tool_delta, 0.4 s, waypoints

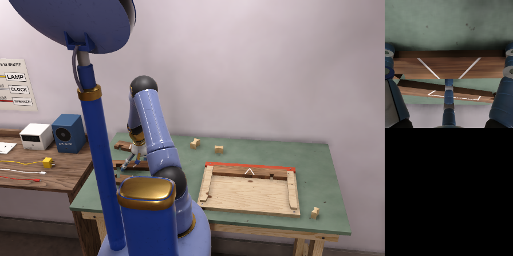R -258 1036 1466, 3 96 28, -82 -14 56, 134, tips 0 -105 133, 94 53 131, -11 6 147. Base. Camera 1051, -2 50 86, 100 3 0

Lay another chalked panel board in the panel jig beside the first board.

R495503481500500500485t500502502i495502503m511493494
